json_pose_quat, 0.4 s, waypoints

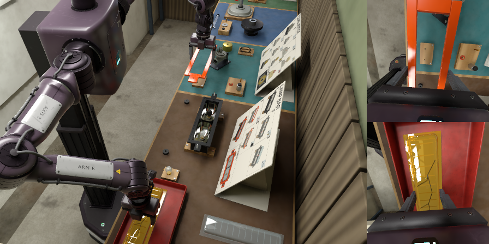R 253 -421 31, 0 0 -100, 98 -21 0, 58. L 423 355 158, 0 0 -100, 98 -21 0, 97. Base. Camera 415 -850 950, -5 69 -72, 100 7 0
{"right": {"position": [0.253, -0.421, 0.031], "rotation": [0.001, -0.778, -0.628, 0.002], "gripper": 0.058}, "left": {"position": [0.423, 0.355, 0.158], "rotation": [0.001, -0.779, -0.627, 0.001], "gripper": 0.097}, "base": [0.000, 0.000, 0.000]}

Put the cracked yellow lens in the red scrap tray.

{"right": {"position": [0.253, -0.421, 0.023], "rotation": [0.000, -0.779, -0.628, 0.001], "gripper": 0.070}, "left": {"gripper": 0.089}}
